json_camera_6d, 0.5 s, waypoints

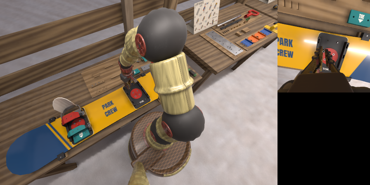R -80 -48 886, -2 47 88, 71 -62 34, 8. Base. Camera 867, 0 -48 -88
{"arm": {"position": [-0.080, -0.048, 0.886], "rotation": [-0.707, -0.631, 0.319, 0.707, -0.620, 0.341], "gripper": 0.008}, "base": [0.000, 0.000, 0.000]}

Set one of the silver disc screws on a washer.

{"arm": {"position": [-0.049, -0.019, 0.912], "rotation": [-0.726, -0.608, 0.323, 0.688, -0.635, 0.350], "gripper": 0.000}, "base": [0.001, 0.001, 0.000]}
